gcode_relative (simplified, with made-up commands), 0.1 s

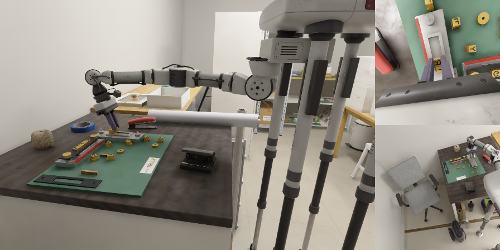R 852 24 68, -33 2 -94, 4 100 0, 17. Base. Camera 436 917 404, 10 -94 -33, -99 -11 1

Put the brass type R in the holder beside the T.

G91 G1 X0.4 Y-0.3 Z-2.0 A0.0 B0.0 C0.0 S0.2
